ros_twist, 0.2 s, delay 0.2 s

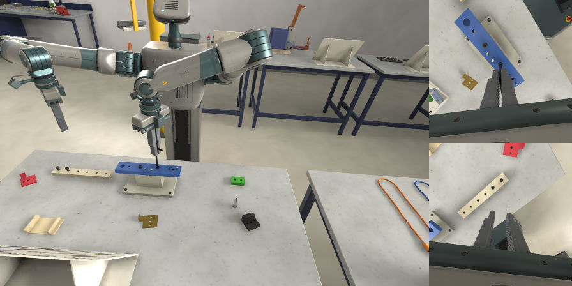R 443 -380 208, 0 0 -100, -74 -68 0, 24. L 525 6 184, 0 0 -100, -87 49 0, 5. Base. Camera 1182 224 724, -81 0 -59, -5 100 6

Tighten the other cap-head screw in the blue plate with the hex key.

right_twist: {linear: {x: 0.000, y: 0.000, z: 0.000}, angular: {x: 0.00, y: 0.00, z: 0.00}}
right_gripper: {position: 0.024}
left_twist: {linear: {x: 0.001, y: -0.002, z: -0.002}, angular: {x: 0.00, y: 0.00, z: 0.00}}
left_gripper: {position: 0.000}
cmd_vel: {linear: {x: 0.000, y: 0.000}, angular: {z: 0.00}}
